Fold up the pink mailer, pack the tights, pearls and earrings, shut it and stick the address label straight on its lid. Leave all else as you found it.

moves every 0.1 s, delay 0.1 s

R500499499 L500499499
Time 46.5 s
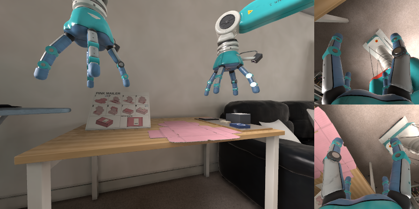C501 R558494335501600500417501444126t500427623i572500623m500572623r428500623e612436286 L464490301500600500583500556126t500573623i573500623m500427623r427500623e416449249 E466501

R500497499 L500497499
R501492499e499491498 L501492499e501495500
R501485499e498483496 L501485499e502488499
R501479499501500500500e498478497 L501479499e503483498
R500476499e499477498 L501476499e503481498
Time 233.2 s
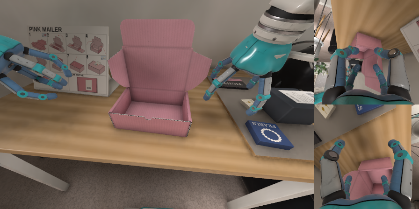C540 R548537306499598522401503484122t500432623i568500623m500567623r433500623e619474273 L437532304561576522425545549050t500532623i531500623m500468623r468500623e360503237 E502540

R525499525496535507500
R525500526497535506500
R525500526497534505500
R525499525496534505500
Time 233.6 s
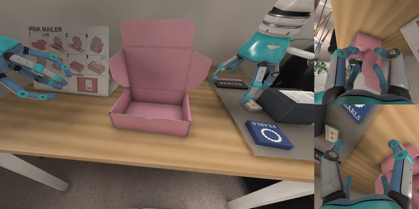C540 R560537317500599516407494536122t500432623i568500623m500567623r433500623e621475270 L437532304561576522425545549050t500532623i531500623m500468623r468500623e360503237 E502540

R525499526496535505500
R525499525497535504500e498499502
R525499526497535503500
R525499526497535503500
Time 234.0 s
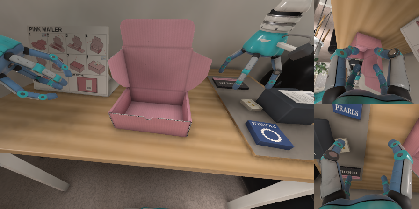C540 R571538328500600509439493579122t500432623i568500623m500567623r433500623e621475271 L437532304561576522425545549050t500532623i531500623m500468623r468500623e360503237 E502540

R525499526497535502500
R525499526497535502500
R525498526497535501500
R525499525497535501500
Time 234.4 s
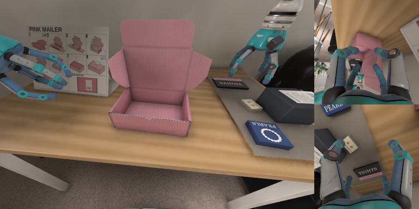C540 R582538339500600503487497599122t500432623i568500623m500567623r433500623e616477275 L437532304561576522425545549050t500532623i531500623m500468623r468500623e360503237 E502540

R519499519498526500500
R508499508499512500500
R502498501
hold
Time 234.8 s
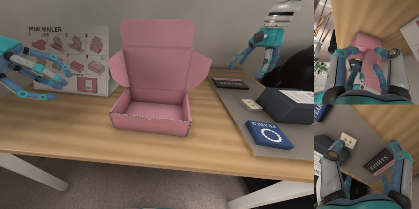C540 R588539345500600500518501598122t500432623i568500623m500567623r433500623e612477277 L437532304561576522425545549050t500532623i531500623m500468623r468500623e360503237 E502540

hold
Ri502500500m500501500r498500500
Rt500498500i508500498m500502500r490500497
Rt500497500i520500492m500504500r483500493
Rt500496500i521500490m500504500r476500487
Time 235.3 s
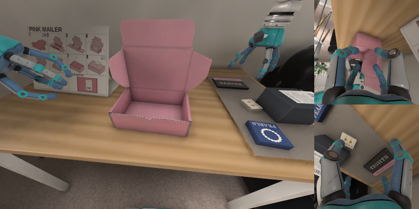C540 R588539346500600500517500598126t500430623i577500621m500570623r424500621e612477277 L437532304561576522425545549050t500532623i531500623m500468623r468500623e360503237 E502540

Rt500497500i516500491
Ri511500492r488500492
Ri507500494r494500496
hold
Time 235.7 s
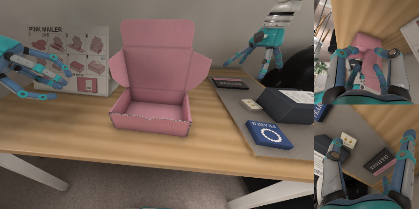C540 R588539345500600500517500598126t500427623i595500610m500573623r404500608e612477277 L437532304561576522425545549050t500532623i531500623m500468623r468500623e360503237 E502540

hold
Ri502500498 B505500500
B518500500
B533500500
B543500501
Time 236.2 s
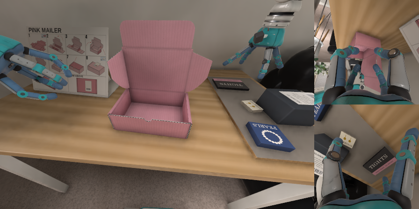C540 R588538346500600500517500598126t500427623i595500610m500572623r405500609e613477281 L437532305561576522425545549050t500532623i531500623m500468623r468500623e360503240 E502540

B546500501
B543500502
B532500502
B516500502
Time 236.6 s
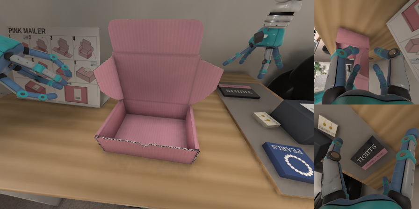C540 R588539345500600500517500598126t500427623i594500610m500572623r405500609e612477278 L437532304561576522425545549050t500532623i531500623m500468623r468500623e360503238 E502540

hold
hold
hold
hold
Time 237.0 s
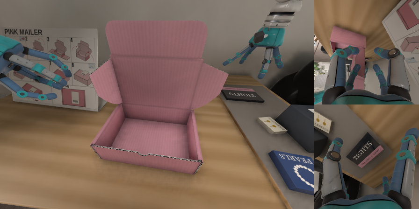C540 R588539345500600500517500598126t500427623i594500610m500572623r405500609e612477278 L437532304561576522425545549050t500532623i531500623m500468623r468500623e360503237 E502540

hold
hold
hold
hold
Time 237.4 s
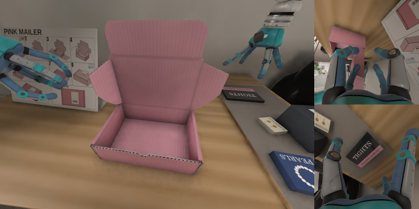C540 R588539345500600500517500598126t500427623i594500610m500572623r405500609e612477277 L437532304561576522425545549050t500532623i531500623m500468623r468500623e360503237 E502540

E499500
E484500
E456499
E425499
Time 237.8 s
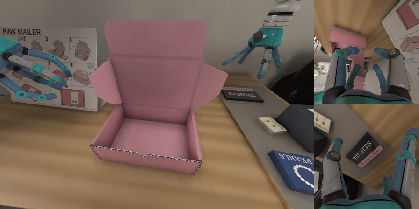C540 R584539348500600500514500599126t500427623i594500610m500572623r405500609e611477281 L434532302560576524424545546050t500532623i531500623m500468623r468500623e360503233 E500540

E406498
E408498
E431499
hold
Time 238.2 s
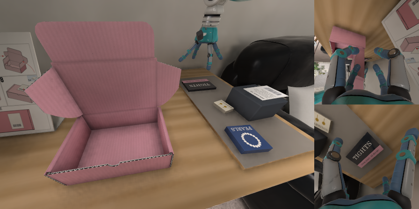C540 R534539371500600500477500597126t500427623i594500610m500572623r405500609e583477317 L410532274547576544412545516050t500532623i531500623m500468623r468500623e366503182 E479539

hold
hold
hold
hold
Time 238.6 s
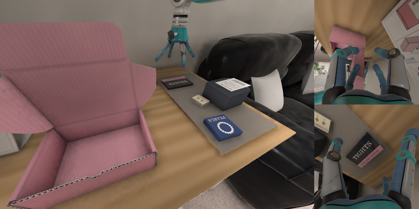C540 R520539373500600500469500595126t500427623i594500610m500572623r405500609e574477325 L406532266543576548411545508050t500532623i531500623m500468623r468500623e370503170 E474539

hold
R501501500t500501500i502500498m500499500
R505514503500499500500t500504501m500495502
R509529506t500514504i500500499m500479505r501500501
R511536507500498500500t500504501i502500498m500495502r499500499
